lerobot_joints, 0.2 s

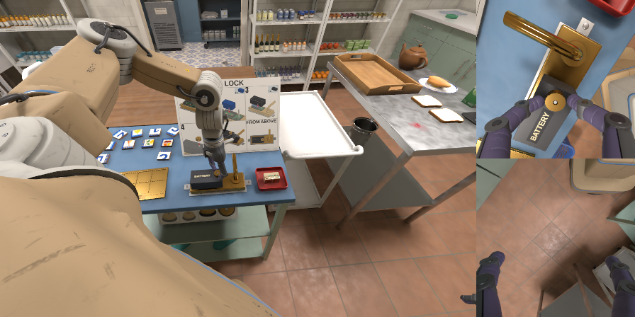R joints 35 3 19 79 -20 -115 -89, 458 -364 947, 0 0 -100, 0 100 0, 126, tips 0 -74 146, 0 74 147. L joints 99 57 -123 108 -64 -3 -145, 335 388 940, 0 0 -100, -24 -97 0, 29, tips 0 23 146, 0 -22 147. Torso joints 607. Base. Head 42 48. Camera 73 53 1477, 50 45 -74, 67 -74 0
{"right_j1.pos": 35.3, "right_j2.pos": 2.8, "right_j3.pos": 18.5, "right_j4.pos": 79.4, "right_j5.pos": -20.0, "right_j6.pos": -115.0, "right_j7.pos": -88.6, "right_grip.pos": 100, "right_thumb_x.pos": 0.0, "right_thumb_y.pos": -74.4, "right_thumb_z.pos": 146.1, "right_index_x.pos": 0.0, "right_index_y.pos": 73.6, "right_index_z.pos": 146.7, "left_j1.pos": 98.9, "left_j2.pos": 56.5, "left_j3.pos": -122.8, "left_j4.pos": 108.0, "left_j5.pos": -64.2, "left_j6.pos": -3.2, "left_j7.pos": -144.7, "left_grip.pos": 23, "left_thumb_x.pos": 0.0, "left_thumb_y.pos": 23.1, "left_thumb_z.pos": 146.2, "left_index_x.pos": 0.0, "left_index_y.pos": -22.2, "left_index_z.pos": 146.6, "t1.pos": 606.9, "forward.pos": 0.0, "left.pos": 0.0, "turn_left.pos": 0.0, "pan.pos": 42.1, "tilt.pos": 47.9}

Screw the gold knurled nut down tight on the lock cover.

{"right_j1.pos": 35.3, "right_j2.pos": 2.8, "right_j3.pos": 18.5, "right_j4.pos": 79.4, "right_j5.pos": -19.9, "right_j6.pos": -115.0, "right_j7.pos": -88.6, "right_grip.pos": 100, "right_thumb_x.pos": 0.0, "right_thumb_y.pos": -74.4, "right_thumb_z.pos": 146.1, "right_index_x.pos": 0.0, "right_index_y.pos": 73.6, "right_index_z.pos": 146.8, "left_j1.pos": 96.8, "left_j2.pos": 57.3, "left_j3.pos": -119.3, "left_j4.pos": 107.8, "left_j5.pos": -66.2, "left_j6.pos": -3.8, "left_j7.pos": -118.4, "left_grip.pos": 29, "left_thumb_x.pos": 0.0, "left_thumb_y.pos": 25.7, "left_thumb_z.pos": 146.3, "left_index_x.pos": 0.0, "left_index_y.pos": -26.6, "left_index_z.pos": 146.6, "t1.pos": 606.9, "forward.pos": 0.1, "left.pos": -0.2, "turn_left.pos": 0.0, "pan.pos": 42.1, "tilt.pos": 47.9}
